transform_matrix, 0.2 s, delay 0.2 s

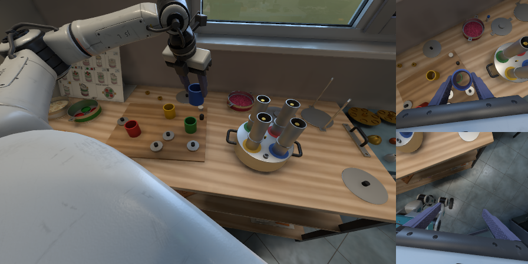R 269 -349 305, 0 0 -100, 0 -100 0, 128. L 512 330 249, 37 5 -93, 13 -99 0, 58. Base. Head 36 49. Camera 133 46 557, 53 39 -75, 59 -81 0
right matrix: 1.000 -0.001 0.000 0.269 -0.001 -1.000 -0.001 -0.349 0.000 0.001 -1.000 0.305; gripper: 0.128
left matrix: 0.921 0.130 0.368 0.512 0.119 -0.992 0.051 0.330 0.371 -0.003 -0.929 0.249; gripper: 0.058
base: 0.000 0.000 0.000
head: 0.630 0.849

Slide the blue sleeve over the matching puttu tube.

right matrix: 1.000 -0.001 0.000 0.269 -0.001 -1.000 0.000 -0.349 0.000 0.000 -1.000 0.305
left matrix: 0.921 0.112 0.374 0.529 0.105 -0.994 0.039 0.236 0.376 0.003 -0.927 0.275; gripper: 0.048
head: 0.629 0.849
